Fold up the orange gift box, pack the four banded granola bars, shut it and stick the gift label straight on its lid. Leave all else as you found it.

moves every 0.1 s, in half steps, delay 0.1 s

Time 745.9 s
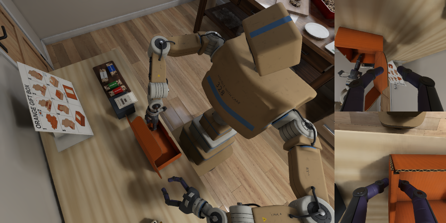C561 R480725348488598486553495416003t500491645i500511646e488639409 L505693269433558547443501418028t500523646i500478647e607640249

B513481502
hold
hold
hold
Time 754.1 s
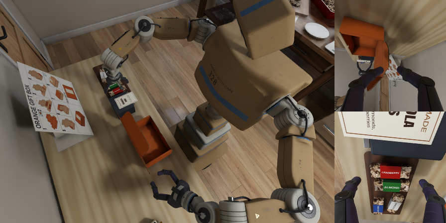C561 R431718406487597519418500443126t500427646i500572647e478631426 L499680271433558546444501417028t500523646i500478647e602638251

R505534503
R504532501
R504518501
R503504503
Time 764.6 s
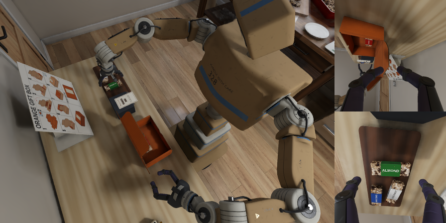C561 R422716416488597519417501444126t500428646i500572647e478633425 L499680271433558546444501417028t500523646i500478647e602638251

R505536503
R507530502
R505518503
hold
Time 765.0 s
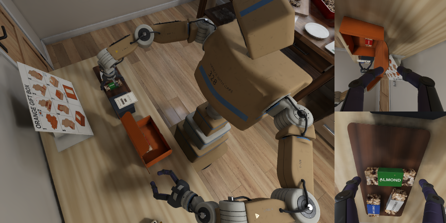C561 R422724416488597519417500444126t500428646i500572647e478638424 L499679271433558546444501417028t500523646i500478647e602638251

hold
R507496502t500505500i500496500
hold
Rt500504499i500496499
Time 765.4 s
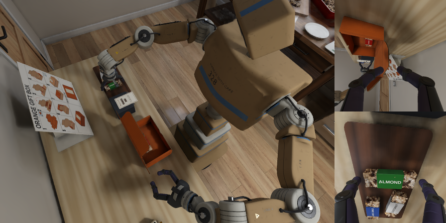C561 R422724416487597519417500444122t500431647i500570647e478638424 L499680271433558546444501417028t500523646i500478647e602638251

Rt500503499i500497499
Rt500503500i500496500
Rt500503500i500495500
Rt500503500i500495500
Rt500503500i500495500
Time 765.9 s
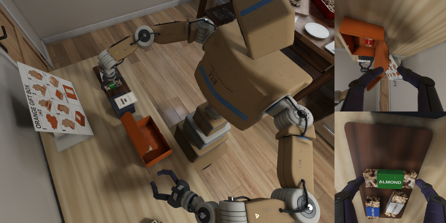C561 R422724416487597519417500444110t500436646i500563647e478638424 L499680271433558546444501417028t500523646i500478647e602638251

Rt500503500i500495500
Rt500501501i500495501
Rt500505502i500490502
Rt500509502i500486502
hold
Rt500510501i500486501
Rt500510501i500486501
Ri500486501
Ri500486501
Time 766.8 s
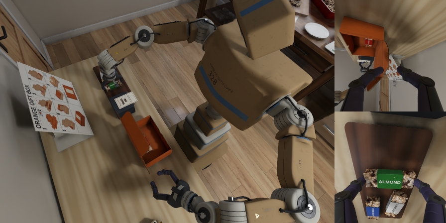C561 R422724416488597519417500444102t500440647i500558647e478638424 L499680271433558546444501417028t500523646i500478647e602638251

R505490503
R506450500
R511408495
R522396483500494500500
R536414473500482500500
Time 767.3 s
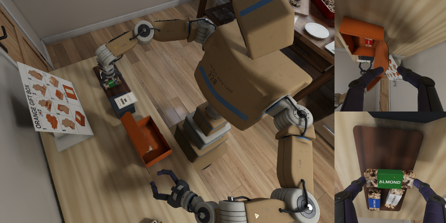C561 R423712415487597518418500443101t500440647i500558647e478628427 L498679271433558546444501417028t500523646i500478647e602638251

R545440462500460500500e504444530
R551466452500440500500e505456532
R555486445500432500500e507464517
R560496439500430500500e507472509
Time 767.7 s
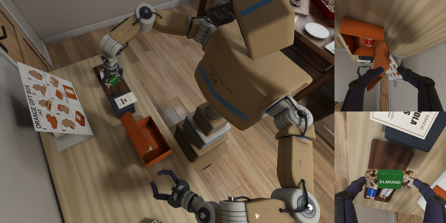C561 R431701405480597513441499419101t500440647i500558647e479617435 L499679271433558546444501417028t500523646i500478647e602638251

R563500436500430500500e505482503
R560498435500432500500e505488495
R561498437500430500500e502496491
R560496439499430498500
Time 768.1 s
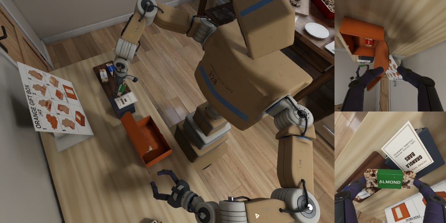C561 R444701391476597503490500401101t500440647i500557647e480613436 L499680271433558546444501417028t500523646i500478647e602638251

R559496437499430498500
R559498435500434500500
R561498431500442500500
R564498426498454501500
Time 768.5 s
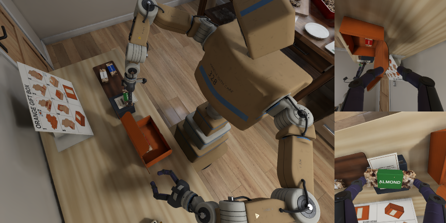C561 R456701376477597491539500408101t500440647i500557647e481612431 L499680271433558546444501417028t500523646i500478647e602638251

R571498415498474501500e516498427
R577498407e527498405
R578498403499500498500e535504398
R578500403e544508398
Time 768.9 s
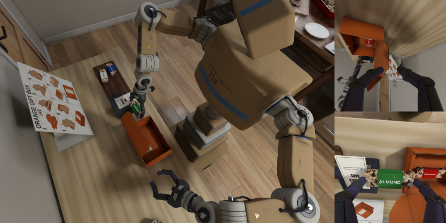C561 R471701357479597487554500416101t500440647i500557647e486612413 L499680271433558546444501417028t500523646i500478647e602638251

R578502403
R574508408
R558536427
R536566450
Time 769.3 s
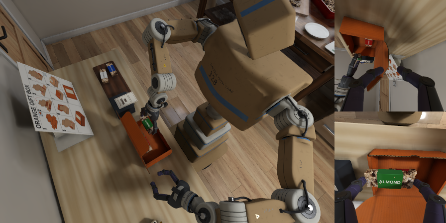C561 R487704336480597487554500416101t500440647i500558647e497616393 L499680271433558546444501417028t500523646i500478647e602638251

R513586473
R501590489
R498570501
R497544505t500506501i500489501
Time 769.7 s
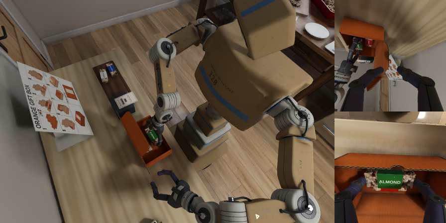C561 R490722330480597487554500416101t500440647i500557647e500629387 L499680271433558546444501417028t500523646i500478647e602638251

R499520504t500502500i500496500
Rt500499500i500501500
Rt500497500i500503500
Rt500496500i500505500
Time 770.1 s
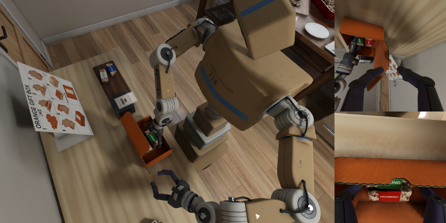C561 R490726330480597487554500416106t500437646i500560647e500631386 L499680271432558546444501417028t500523646i500478647e602638251

Rt500493500i500512500
Rt500492500i500510500
Rt500495500
Ri500501500
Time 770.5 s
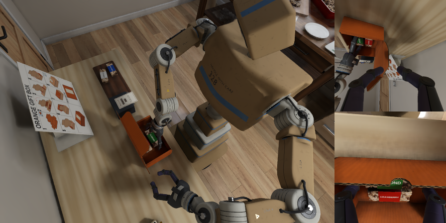C561 R490726330480597487554500416126t500429646i500571647e500631387 L499680271433558546444501417028t500523646i500478647e602638251

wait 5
R499498504
hold
R499496504
hold
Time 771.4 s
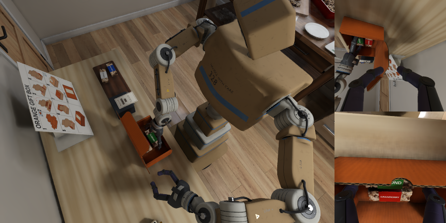C561 R490726330480597487554500416126t500429646i500571647e500631387 L499680271433558546444501417028t500523646i500478647e602638251

hold
R501498504
R502472506e501478502
R503424510e500444508
